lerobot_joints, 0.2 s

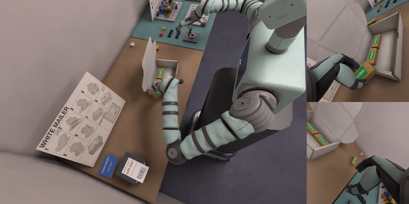R joints 12 67 -4 133 79 -91 62, 409 -304 162, 5 1 -100, 98 17 5, 51, tips 13 8 104, 17 71 105, 3 71 105. L joints 46 47 -47 123 67 -96 74, 436 107 104, 0 4 -100, -90 44 2, 29, tips 13 -18 104, 18 -59 105, 3 -60 105. Torso joints 306. Base. Camera 228 515 896, 25 -38 -89, -93 -34 -12
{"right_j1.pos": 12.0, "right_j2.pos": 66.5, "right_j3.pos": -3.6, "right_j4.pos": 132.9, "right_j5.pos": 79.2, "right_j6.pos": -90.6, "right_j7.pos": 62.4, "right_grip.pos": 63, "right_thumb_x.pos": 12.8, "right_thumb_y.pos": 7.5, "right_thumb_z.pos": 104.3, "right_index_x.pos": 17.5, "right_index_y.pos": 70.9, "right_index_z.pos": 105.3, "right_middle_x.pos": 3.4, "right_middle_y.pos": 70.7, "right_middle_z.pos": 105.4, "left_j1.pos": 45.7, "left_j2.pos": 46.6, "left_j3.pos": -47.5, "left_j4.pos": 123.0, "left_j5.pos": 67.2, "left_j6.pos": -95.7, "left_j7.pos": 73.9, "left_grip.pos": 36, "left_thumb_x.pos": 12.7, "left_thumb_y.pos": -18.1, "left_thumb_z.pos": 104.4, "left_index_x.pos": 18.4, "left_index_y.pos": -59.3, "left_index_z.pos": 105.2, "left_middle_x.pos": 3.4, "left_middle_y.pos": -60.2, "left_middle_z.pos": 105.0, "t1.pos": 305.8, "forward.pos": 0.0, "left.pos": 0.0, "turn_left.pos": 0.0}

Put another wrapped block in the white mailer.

{"right_j1.pos": 11.9, "right_j2.pos": 66.6, "right_j3.pos": -3.4, "right_j4.pos": 132.9, "right_j5.pos": 79.3, "right_j6.pos": -90.5, "right_j7.pos": 62.3, "right_grip.pos": 63, "right_thumb_x.pos": 12.6, "right_thumb_y.pos": 8.1, "right_thumb_z.pos": 104.4, "right_index_x.pos": 17.5, "right_index_y.pos": 71.3, "right_index_z.pos": 105.4, "right_middle_x.pos": 3.4, "right_middle_y.pos": 70.9, "right_middle_z.pos": 105.4, "left_j1.pos": 50.2, "left_j2.pos": 35.7, "left_j3.pos": -51.2, "left_j4.pos": 120.2, "left_j5.pos": 65.4, "left_j6.pos": -110.1, "left_j7.pos": 92.4, "left_grip.pos": 17, "left_thumb_x.pos": 14.7, "left_thumb_y.pos": -38.0, "left_thumb_z.pos": 99.2, "left_index_x.pos": 17.5, "left_index_y.pos": -45.2, "left_index_z.pos": 101.4, "left_middle_x.pos": 3.4, "left_middle_y.pos": -53.8, "left_middle_z.pos": 103.1, "t1.pos": 305.6, "forward.pos": 0.0, "left.pos": 0.0, "turn_left.pos": 0.0}
